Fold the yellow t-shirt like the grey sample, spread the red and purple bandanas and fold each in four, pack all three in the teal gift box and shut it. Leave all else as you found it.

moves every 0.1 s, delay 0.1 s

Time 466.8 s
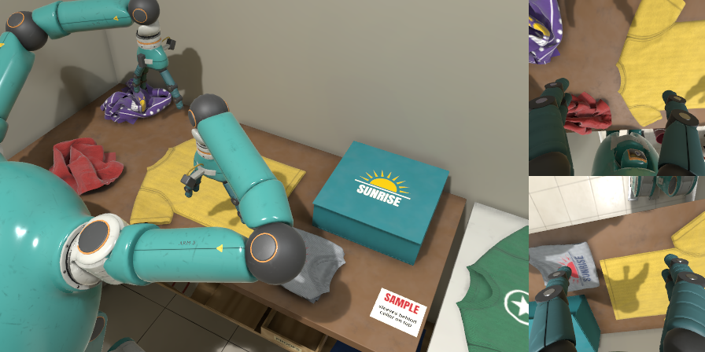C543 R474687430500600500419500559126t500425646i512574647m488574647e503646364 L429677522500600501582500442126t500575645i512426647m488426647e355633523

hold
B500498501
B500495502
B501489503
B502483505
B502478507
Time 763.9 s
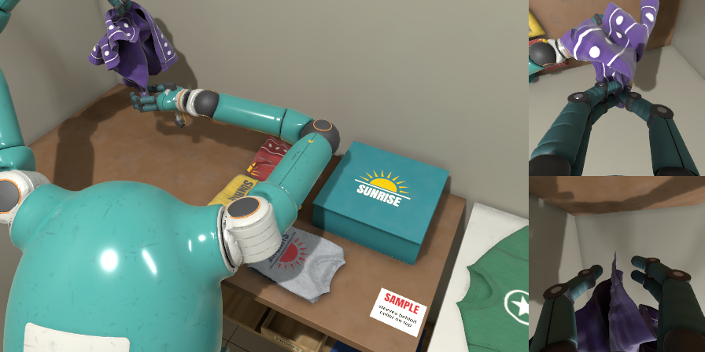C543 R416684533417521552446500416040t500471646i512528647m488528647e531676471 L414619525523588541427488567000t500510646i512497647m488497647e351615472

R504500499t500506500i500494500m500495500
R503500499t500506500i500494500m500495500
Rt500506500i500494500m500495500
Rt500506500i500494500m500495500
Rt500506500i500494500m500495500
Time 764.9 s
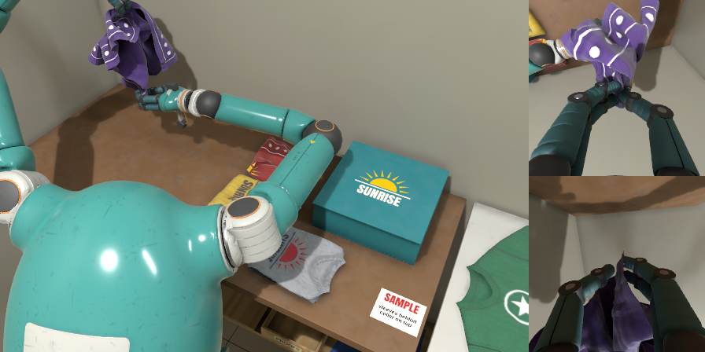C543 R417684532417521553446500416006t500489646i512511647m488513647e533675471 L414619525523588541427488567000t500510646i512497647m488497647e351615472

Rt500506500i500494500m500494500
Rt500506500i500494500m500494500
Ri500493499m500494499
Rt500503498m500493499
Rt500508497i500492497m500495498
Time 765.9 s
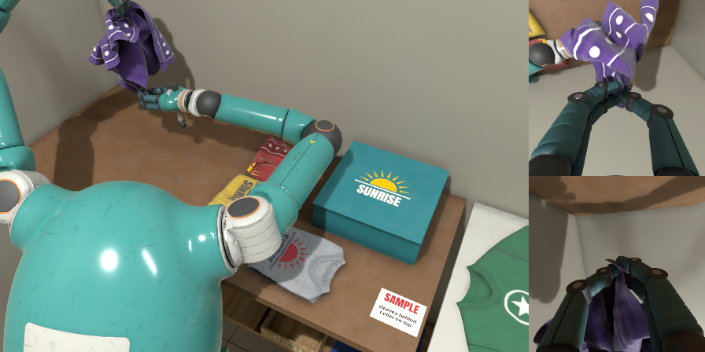C543 R417684532417521553446500416000t500495647i512507649m488505647e533675471 L414619525523588541427488567000t500510646i512497647m488497647e351615472

hold
hold
R504500498500501499500 L497501501
R507499496499501498500 L495501503
R508499495498500497500 L494502504499501501500
R508499494497500496500 L493502504
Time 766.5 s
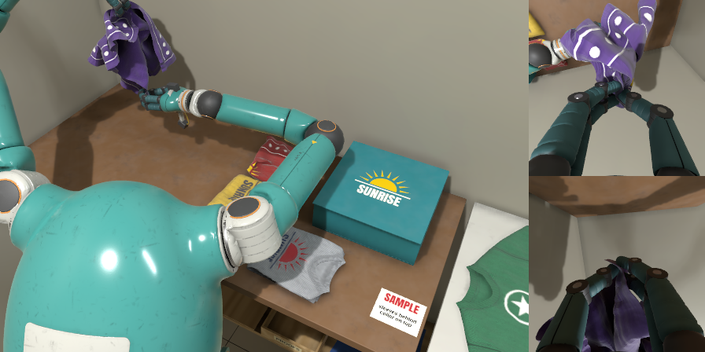C543 R419684532418522553445500416000t500495647i512507649m488505647e534674470 L413619526523588541427488567000t500510646i512497647m488497647e351616472

R509498494497501496500 L492503504499501500500
R509497494497501496500 L491503504499501500500
R510496494497500495500 L491504504499502500500
R510496493497500495500 L491505504499502500500
R511495493497501495500e506477492 L491506504498502501500e496504501
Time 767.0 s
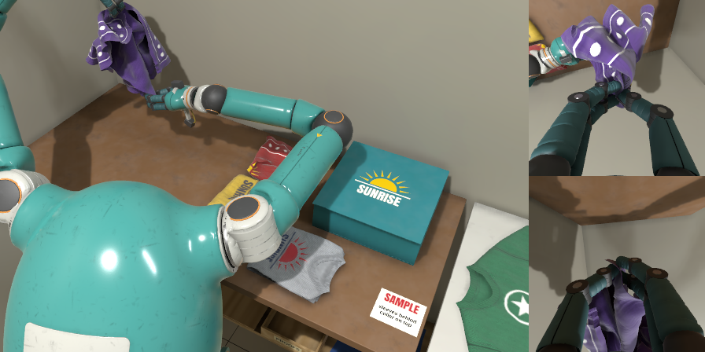C543 R424683528421531552445499417000t500495647i512507648m488505647e538665467 L409621528523589539428489569000t500510646i512497647m488497647e348618473

R511495492497501494500 L491506504e495503499
R512494492497501494500 L490507504499501501500
R512493492496501494500 L490507504499502500500
R511492491496500494500 L490509505498502500500
R511492491496500494500 L490509504498502501500
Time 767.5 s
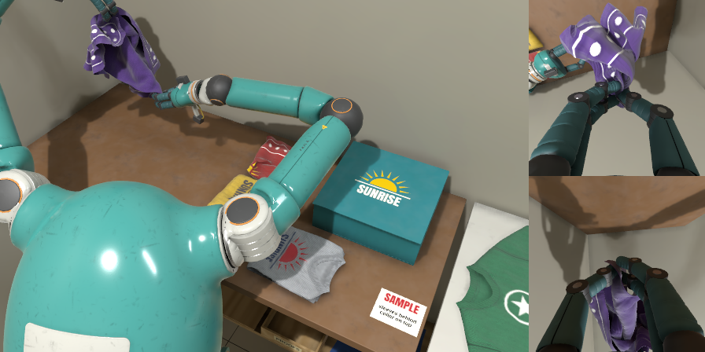C543 R430680524425542552443500418000t500495647i512507648m488505647e541654462 L403624530523590536431490571000t500510646i512497647m488497647e345620473

R512491491497501492500 L490510504498503501500
R512489491498502490500 L490511504498503501500
R512487490499502489500 L490512503498504501500
R513485490500502489500 L489514503498504502500
R514482489501502488500 L489516503497504502500
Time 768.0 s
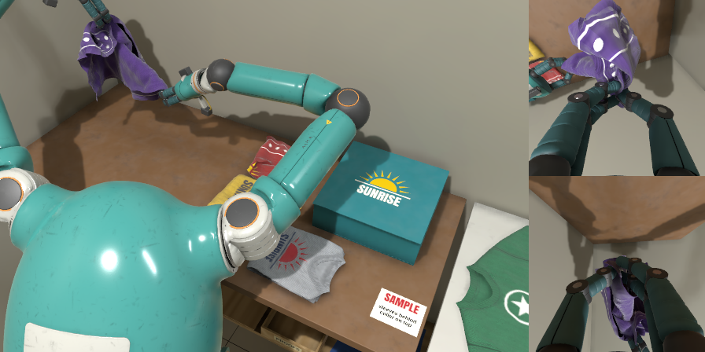C543 R437675519435556551442506419000t500495647i512507648m488505647e542644457 L398630532524592531435491576000t500510646i512497647m488497647e341623474

R514480489501502488500e497477489 L489517503497505502500
R512478490500503488500 L489519502497505502500
R511477491500503488500 L490519501498504501500
R509477492500502487500 L492519501498504501500
R506478493501502488500 L493517500497504502500
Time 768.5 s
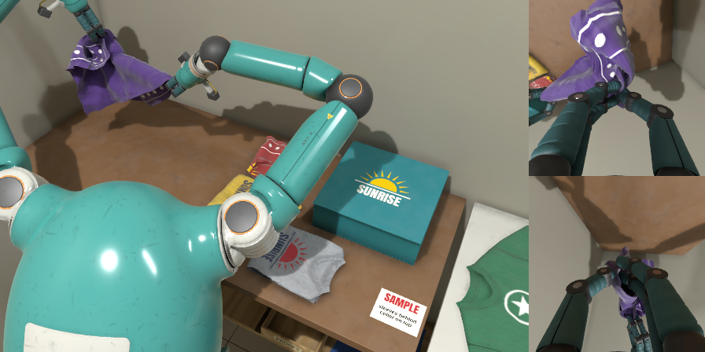C543 R445664513451568554441520422000t500495647i512507648m488505647e541633452 L392640533523594524442493581000t500510646i512497647m488497647e336628474

R503479495501503489500 L495517499497504502500
R501480497501503489500e484490506 L497516498498504501500
R499481498502502490500e484495509 L498515498498504501500
R499483499502502491500e485496509 L498514498498504501500
R499482499503503492500e484495508 L498514497498504500500
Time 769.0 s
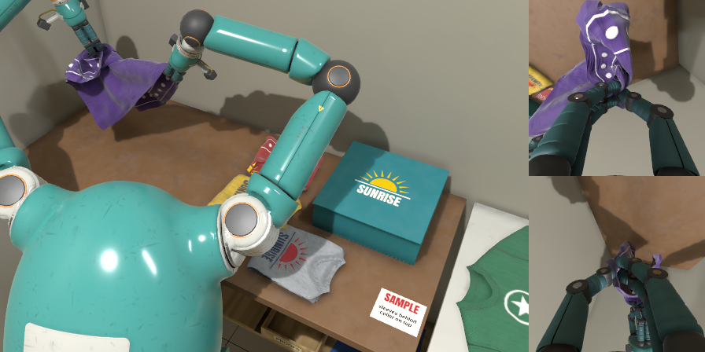C543 R447652511468575558443534425000t500495647i512507648m488505647e533626453 L389649532522596518449496586000t500510646i512497647m488497647e333632475

R497483499503503493500e484496508 L498514496498504500500
R497484499503502493500e484498509 L499513497498504500500
R497484500503502493500e483497508 L500512497498504500500
R497485501502502493500e484494504 L500511497498504500500
R497486500502502494500 L499511496498503500500
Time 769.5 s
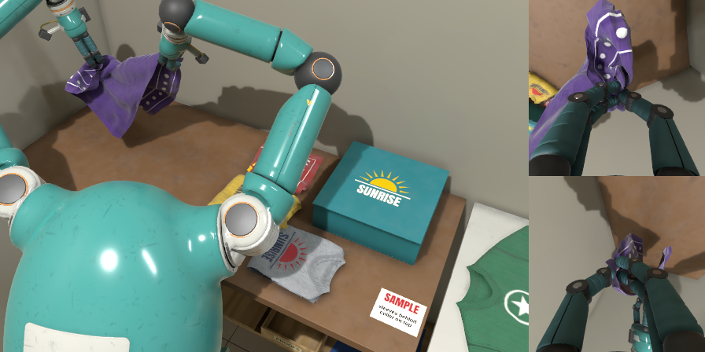C543 R446643511482576563445545429000t500495647i512507648m488505647e524624458 L389657531523596513455499590000t500510646i512497647m488497647e330635474

R497487500503502494500 L500510496499503500500
R496487500502501494500 L501509496499503500500
R496488501502501495500 L501509497499503501500
R496490502502502496500 L500508497499502501500
R496490502502502496500 L501507497499502500500
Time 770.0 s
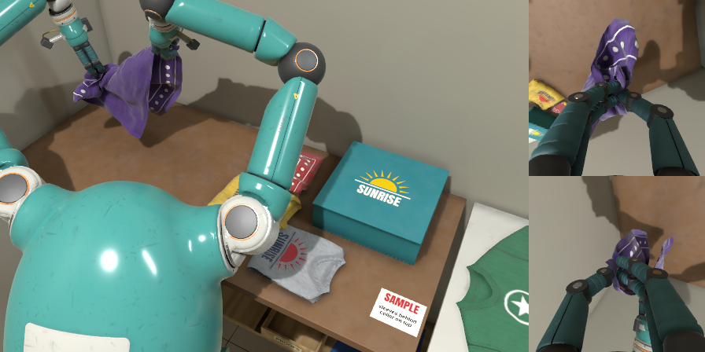C543 R444636511492575566449554433000t500495647i512507648m488505647e516619457 L389662528523597509461501592000t500510646i512497647m488497647e328638474

R496492501501501496500 L501506497499502500500
R497495500
hold
hold
hold
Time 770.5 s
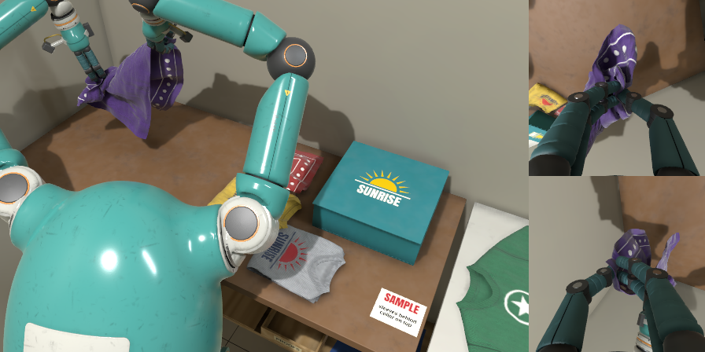C543 R443633512497574567450557435000t500495647i512507648m488505647e512617457 L389665527523597507463502593000t500510646i512497647m488497647e328639474

hold
hold
hold
hold
hold
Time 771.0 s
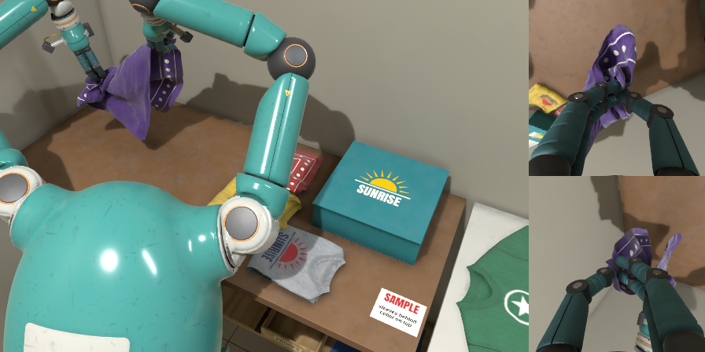C543 R443633512497574567450557435000t500495647i512507648m488505647e512617457 L389665527523597507463502593000t500510646i512497647m488497647e328639474

hold
hold
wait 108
R499503497 L499504496
R497506494499500500500 L497507493500501500500
R496507492 L495508492500501501500
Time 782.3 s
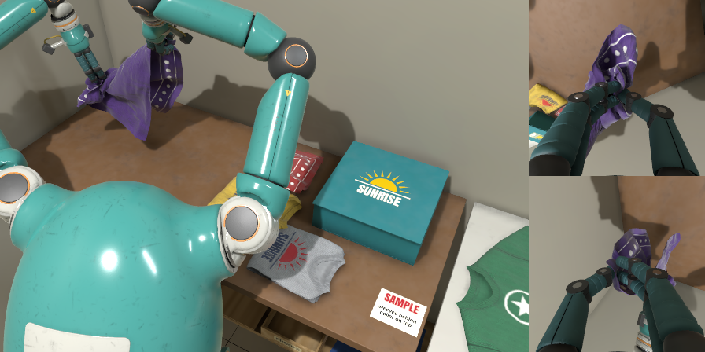C543 R442634511497574567450557434000t500495647i512507648m488505647e512617457 L389666526523597507463502593000t500510646i512497647m488497647e327639474

R495508492498499501500 L495508492
R496509492 L496509492499501501500e493500493
R497510493498500501500 L496509493
R497510493498500501500 L496510493500501501500
R496511494498499501500 L496511494500501501500
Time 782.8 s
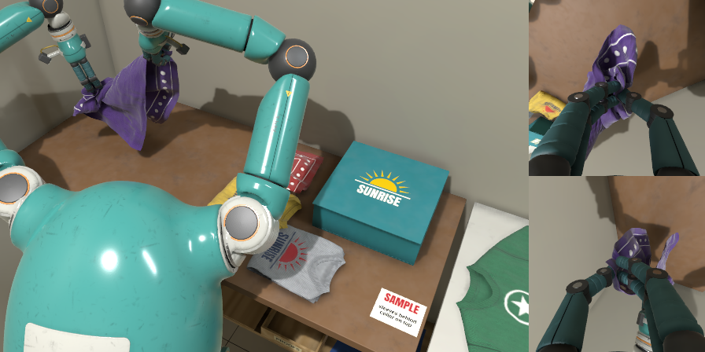C543 R440638507495576565450554432000t500495647i512507648m488505647e512618458 L387670522522597506465502594000t500510646i512497647m488497647e323640471

R497512495498499501500 L497512495500501501500
R498512497497499501500 L498513496499501502500
R499512498497499501500e503502501 L499513497
R499512498497500501500 L499513499500501501500
R500513500497500502500 L500513501500502501500
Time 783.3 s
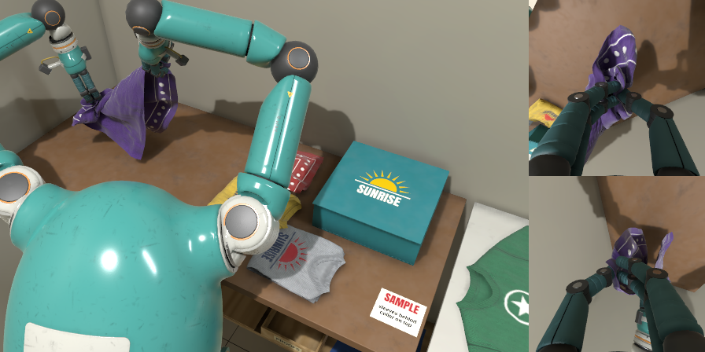C543 R439645504493579561450550429000t500495647i512507648m488505647e513620459 L385677520519598505467502594000t500510646i512497647m488497647e321642469

R501515503497499502500 L501514502
R504515506497499502500 L503515504500501502500
R505514507496499502500 L504516506500501502500
R505515508496499502500 L505516508500502502500
R505515510497499502500 L505515510
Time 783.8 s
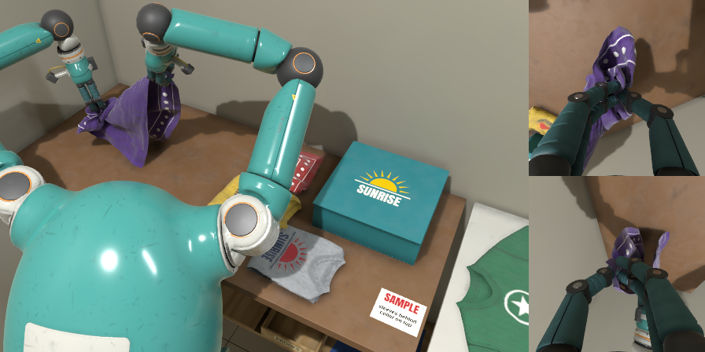C543 R440653507489582556449543426000t500495647i512507648m488505647e516624462 L387686522517598505469501595000t500510646i512497647m488497647e321644471

R506515511497499502500 L506515511500501501500
R506515511496499502500 L506515511500502501500
R506514510496499501500 L506515510500502502500
R506514510497500501500 L505514510
R506513510497500502500 L506513510500502501500
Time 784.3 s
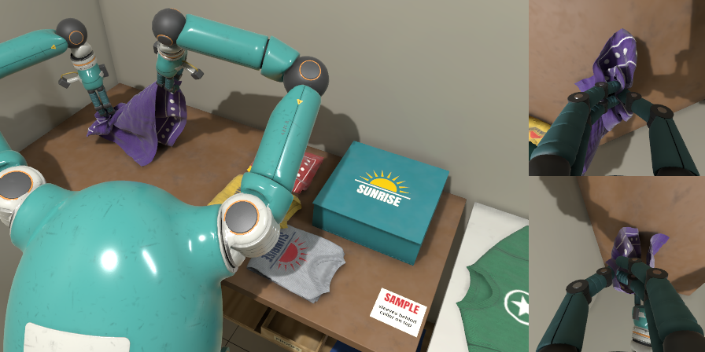C543 R443662512486586550450537422000t500495647i512507648m488505647e520631464 L390694528514599504472500596000t500510646i512497647m488497647e325646476

R505513511 L506513510
R506513511498499501500e506507501 L506513510501502501500
R506512510497499501500 L505512510501502501500
R506511510497500502500 L506511510500502501500
R506511511498500502500 L506511511500501501500e511500508
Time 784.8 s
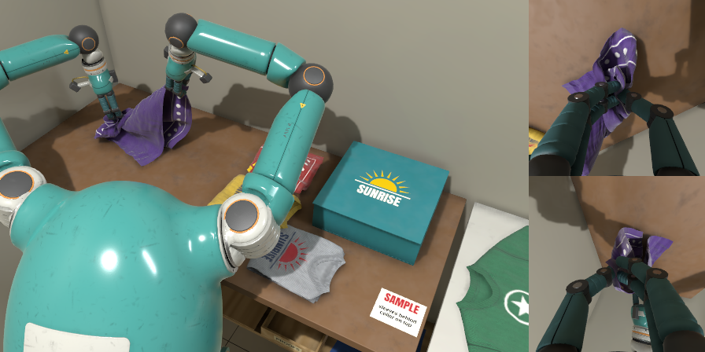C543 R446669518483588545449532420000t500495647i512507648m488505647e523636466 L393701533513599504476500597000t500510646i512497647m488497647e329648480

R506511511498499501500 L506510511500501501500
R506510511498499501500 L506508510500501501500
R506509511 L506509510500502501500
R506509510498500501500 L506509510
R505508510 L505508510501501501500
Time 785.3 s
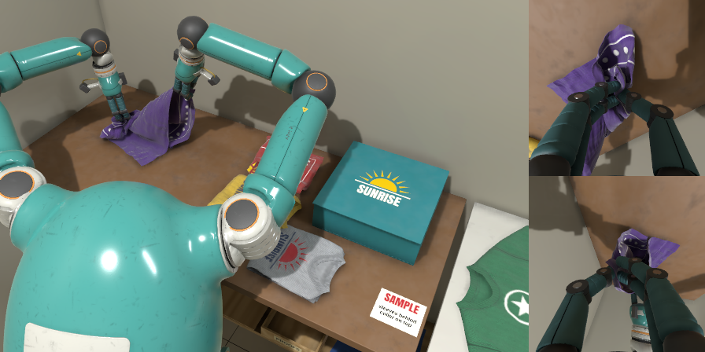C543 R450675524481589542449528418000t500495647i512507648m488505647e525641467 L396706539511599503479500598000t500510646i512497647m488497647e335649485

R504508509498499501500 L505507509501501501500
R505507509 L505506509500501501500
R505506508499500501500 L504506508
L502504504500501500500
R501501501 L501501501
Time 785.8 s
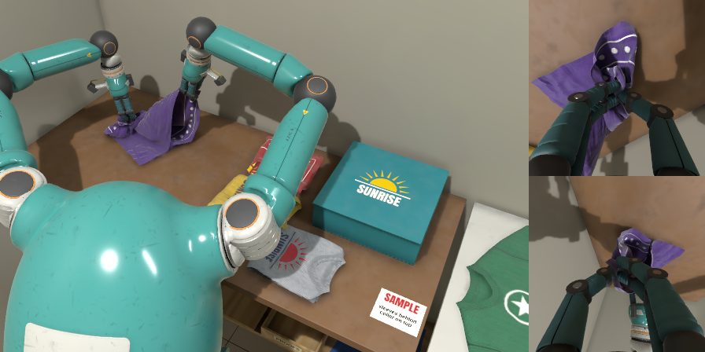C543 R452679529479590539449524417000t500495647i512507648m488505647e526644468 L398710544509600503480499598000t500510646i512497647m488497647e340651488

hold
L500500500
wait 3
Lm500512494
Lt500490495i500506496m500505497
Lt500504498i500490499m500490499
Lt500517500i500479500m500478500
Lt500520501i500476500m500476501
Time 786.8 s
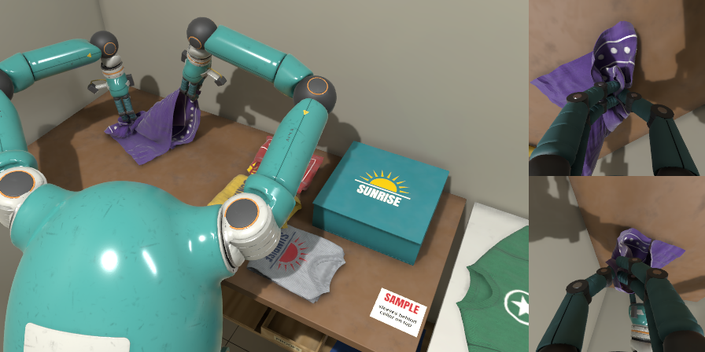C543 R452679529479590539449524417000t500495647i512507648m488505647e526645469 L399710544510599503481499598000t500510645i512495646m488495646e340652488

hold
Li500491500
Lt500502500i500497500m500497500
hold
hold
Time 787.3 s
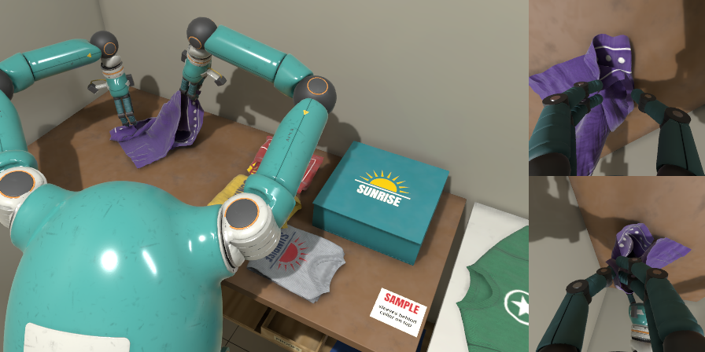C543 R452678529479590539449524417000t500495647i512507648m488505647e526644468 L398710544510599503481499598040t500529646i512472647m488472647e340652488

L500499500
hold
L500499500
L500498500
hold
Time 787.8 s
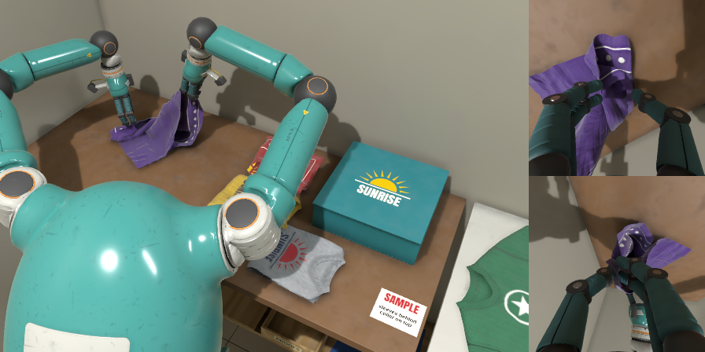C543 R452679529479590539449524417000t500495647i512507648m488505647e526644468 L398709544510599503481499598040t500529646i512472647m488472647e340652488

L500497500
L500496500
L500492500
L500489499
L500486499
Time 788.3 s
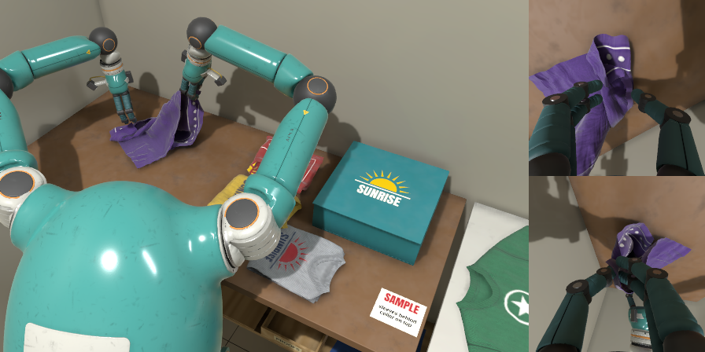C543 R452679529479590539449524417000t500495647i512507648m488505647e526645468 L398707544510599503481499598040t500529646i512472647m488472647e341651488

L499485499
L499487498
L499490497
L500495495500502501500
L502499491500504502500
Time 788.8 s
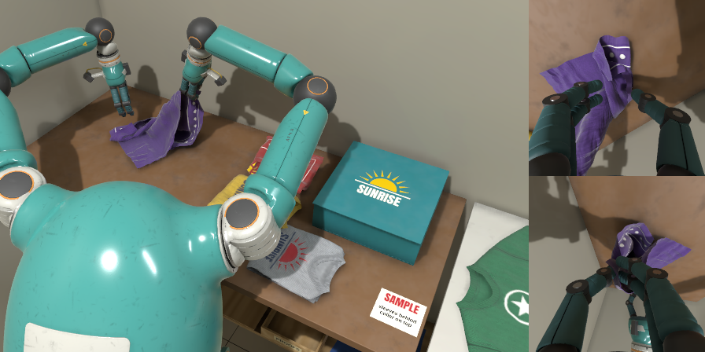C543 R452679529479590539449524417000t500495647i512507648m488505647e526645468 L398700542510599503481499598040t500529646i512472647m488472647e340648487

L506501485500505502500
L509501479500506502500
L511501475500506502500
L512501474500505502500
L511502475500505502500e500494498
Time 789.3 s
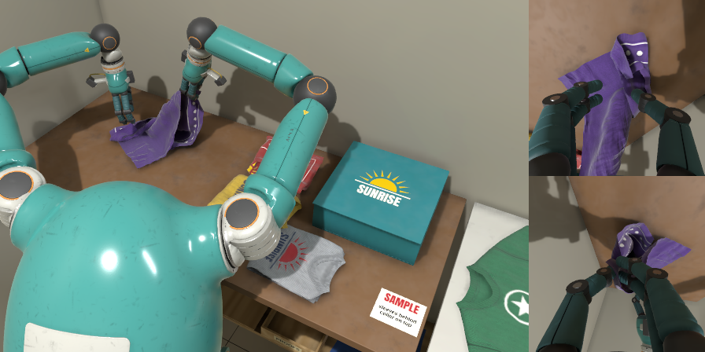C543 R452679529479590539449524417000t500495647i512507648m488505647e526645468 L402700532506600502491498600040t500529646i512472647m488472647e339647486

L510502477500505502500
L509503481499505502500
L508505484499504502500
L507508486499503501500
L506510486
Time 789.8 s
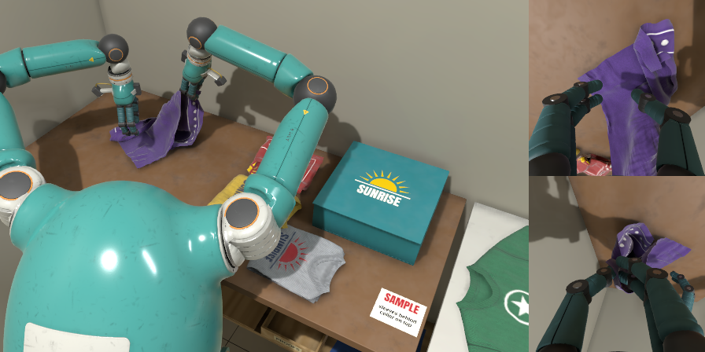C543 R452679529479590539449524417000t500495647i512507648m488505647e526644468 L408702521502600502500498600040t500529646i512472647m488472647e339645486

L505513487499502501500
L505514488499503501500
L505516489
L504517490500502501500
L504518491499502501500
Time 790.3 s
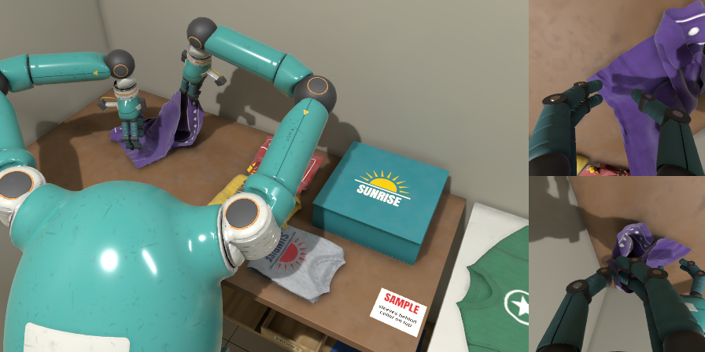C543 R452679529479590539449524417000t500495647i512507648m488505647e526644468 L411710514501600501503499600040t500529646i512472647m488472647e340647487

L504518492499502501500
L503512495
L501505498500501500500
hold
hold
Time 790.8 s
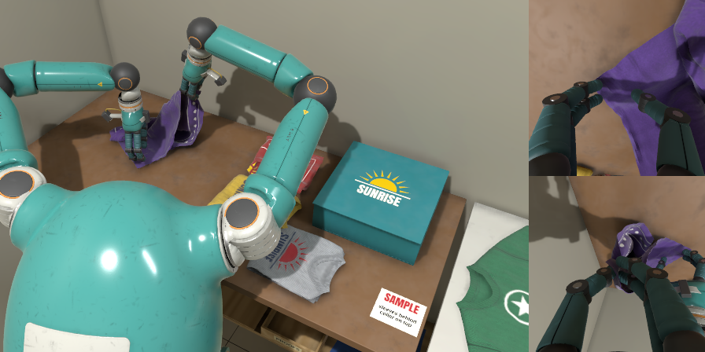C543 R452678529479590539449524417000t500495647i512507648m488505647e526644468 L412716512500600500507500600040t500529646i512472647m488472647e341650488

L500500498
L499502495499499500500
L499504494498499500500
L499505495498499500500e499498499
L500505497
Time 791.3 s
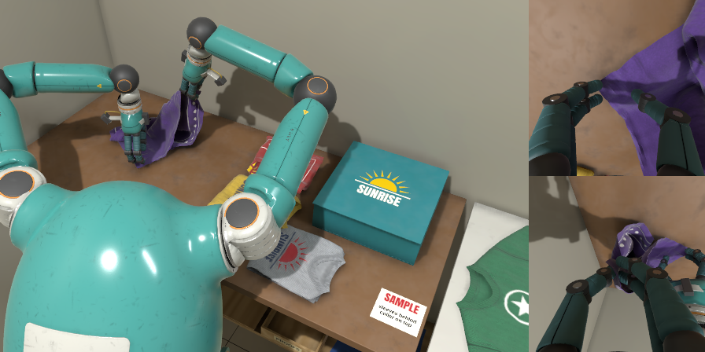C543 R452679529479590539449524417000t500495647i512507648m488505647e526644468 L412718510500600498505502600040t500529646i512472647m488472647e341650488

L501505498
L500506499499500500500
L500506500
hold
hold
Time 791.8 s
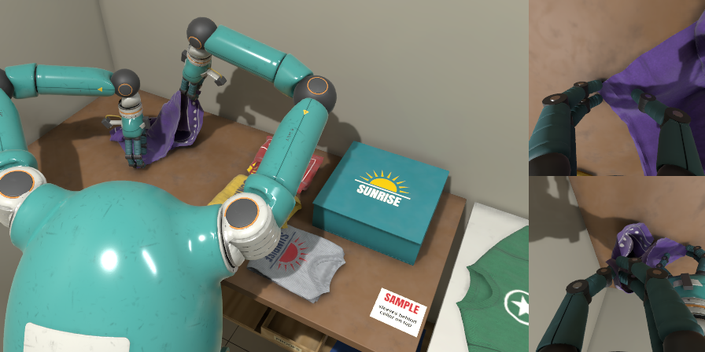C543 R452679529479590539449524417000t500495647i512507648m488505647e526644468 L412720509500600497505503600040t500529646i512472647m488472647e341651488

hold
L500501500
L500502500
L500503500
L500503500
L499504500
hold
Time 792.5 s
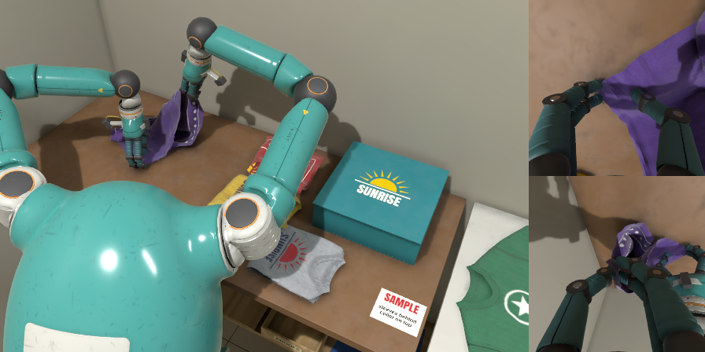C543 R452678529479590539449524417000t500495647i512507648m488505647e526644468 L412721509500600497505503600039t500528645i512472647m488472647e341651489

L500503499
hold
Lt500502500
hold
Lt500502501
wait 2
L499503499500500500500
L499503499501499500500
L500503500501499500500
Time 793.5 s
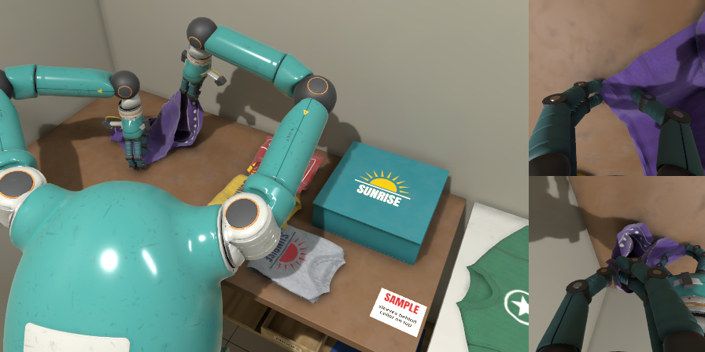C543 R452678529479590539449524417000t500495647i512507648m488505647e526644468 L412721509500600499505501600040t500529645i512472647m488472647e341651488

L500503500
hold
hold
Lt500502501
hold
Lt500503501
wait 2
Lt500495500i500505500m500506500
L499504500
Lt500495500i500505500m500506500
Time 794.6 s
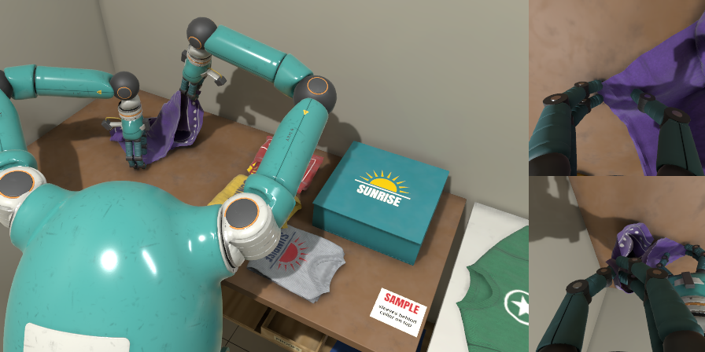C543 R452678529479590539449524417000t500495647i512507648m488505647e526644468 L412721509501600500504500600036t500527646i512474647m488474647e340651488

Lt500495500i500505500m500506500
Lt500495500i500505500m500506500
Lt500495500i500505500m500506500
Lt500495500i500505500m500506500
Lt500495500i500505500m500506500
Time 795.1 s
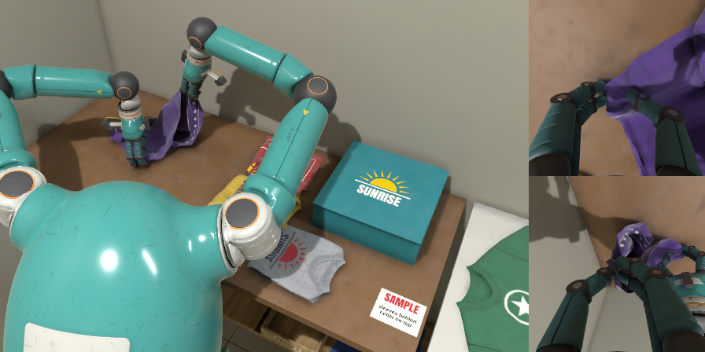C543 R452678529479590539449524417000t500495647i512507648m488505647e526644468 L412721509501600500504500600022t500521645i512481646m488483647e340651488

Lt500495500i500505500m500506499
Lt500495500i500505500m500506499
L500503499t500496500i500505500m500506500
Lt500496500i500504500m500505500
Lt500496500i500504500m500505500
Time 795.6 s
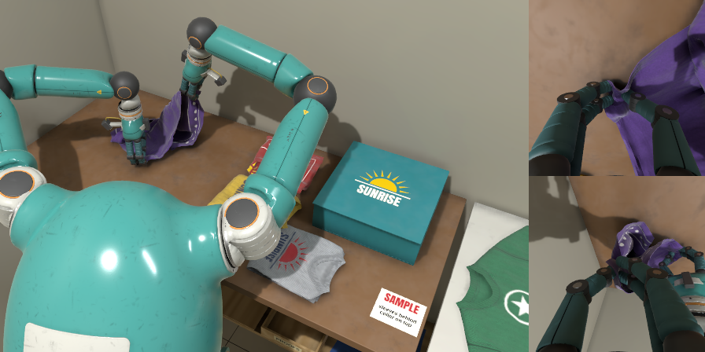C543 R452678529479590539449524417000t500495647i512507648m488505647e526644468 L412721509500600500504500600007t500514645i512489646m488491647e340651488

L499504499t500496501i500504501m500506500
Lt500496501i500504501
Lt500496500i500505500m500505500
L499504500t500499500i500506500
Li500506500m500504499
L499504500t500496499i500503499m500504498
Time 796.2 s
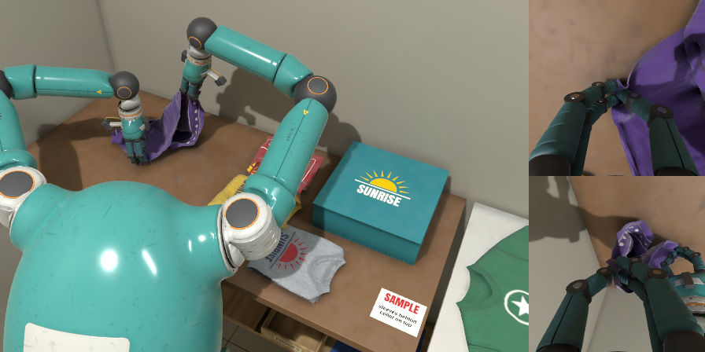C543 R452678528479590539449524417000t500495647i512507648m488505647e526644468 L412721509501600500504500600000t500510646i512495647m488496648e340651488

Lt500490496i500506497m500509496
L499503500t500485493i500510494m500513494
Lt500483492i500512494m500514493
L500503500
L500503500t500485493
hold
L500504500
